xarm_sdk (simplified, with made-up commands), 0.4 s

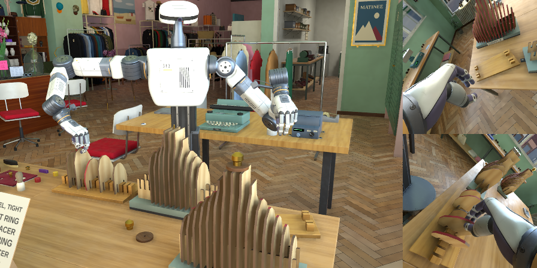R 347 -399 179, 0 0 -100, 25 97 0, 3, tips 16 40 124, 22 58 125, 4 57 124, -10 40 67, -22 39 60. L 440 440 293, 0 0 -100, -98 -17 0, 23, tips 15 -28 124, 23 -66 126, 6 -66 125, -10 -40 66, -22 -39 60. Base. Camera 1792 227 637, -96 -7 -26, -7 100 -1
right.set_servo_cartesian([346.9, -399.2, 179.0, -179.8, -0.1, 165.7])
right.set_gripper_position(24)
right.move_thumb(16.0, 39.5, 124.3)
right.move_index(21.6, 57.7, 125.1)
right.move_middle(4.0, 56.7, 124.3)
right.move_ring(-9.8, 40.2, 66.5)
right.move_little(-21.7, 39.2, 59.9)
left.set_servo_cartesian([440.1, 439.7, 292.6, 179.9, -0.1, -80.0])
left.set_gripper_position(201)
left.move_thumb(14.8, -28.0, 124.5)
left.move_index(23.4, -65.6, 125.7)
left.move_middle(6.1, -65.7, 125.1)
left.move_ring(-10.0, -40.2, 65.9)
left.move_little(-21.6, -39.3, 60.0)
base.move(0.0, 0.0, 0.0)

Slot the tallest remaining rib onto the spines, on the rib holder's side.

right.set_servo_cartesian([347.7, -398.9, 185.0, -179.8, -0.1, 165.7])
right.set_gripper_position(2)
right.move_thumb(14.7, 48.1, 121.5)
right.move_index(21.3, 54.4, 124.3)
right.move_middle(4.0, 53.1, 122.6)
right.move_ring(-9.8, 40.2, 66.6)
right.move_little(-21.3, 39.5, 59.2)
left.set_servo_cartesian([440.1, 439.6, 292.6, 179.9, -0.1, -80.0])
left.set_gripper_position(202)
left.move_thumb(14.8, -27.0, 124.6)
left.move_index(22.7, -65.7, 125.7)
left.move_middle(6.1, -65.8, 125.0)
left.move_ring(-10.5, -39.8, 66.7)
left.move_little(-21.4, -39.3, 60.1)
base.move(0.0, -0.1, 0.0)
